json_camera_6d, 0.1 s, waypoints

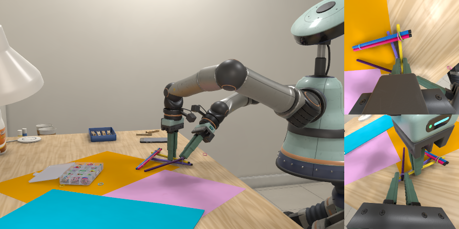R 44 141 1395, -58 69 -43, -48 14 86, 14. L -1 148 1417, -3 98 19, 59 -14 80, 7. Camera 417, 0 -98 -17
{"right": {"position": [0.044, 0.141, 1.395], "rotation": [-0.654, -0.712, -0.256, -0.485, 0.135, 0.864], "gripper": 0.014}, "left": {"position": [-0.001, 0.148, 1.417], "rotation": [-0.809, -0.137, 0.572, 0.587, -0.141, 0.797], "gripper": 0.007}}

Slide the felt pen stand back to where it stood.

{"right": {"position": [0.057, 0.122, 1.405], "rotation": [-0.654, -0.713, -0.254, -0.483, 0.135, 0.865], "gripper": 0.014}, "left": {"position": [-0.001, 0.148, 1.417], "rotation": [-0.812, -0.136, 0.568, 0.583, -0.142, 0.800], "gripper": 0.000}}
